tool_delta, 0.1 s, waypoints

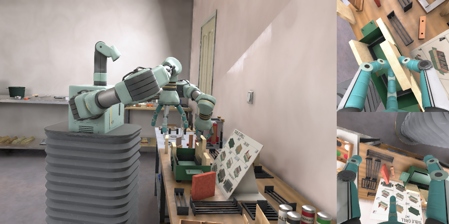R 7 206 1197, 0 100 0, 16 0 99, 142, tips 0 -82 147, 71 41 147, -71 41 147. L 192 330 1548, -2 87 50, 100 0 4, 13, tips 0 22 146, 7 -8 142, -7 -8 143. Base. Camera 517, 1 12 99, 100 -4 0

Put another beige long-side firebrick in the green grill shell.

R500501500500501500500 L475500543498501500487t500470483i500520493m502521492
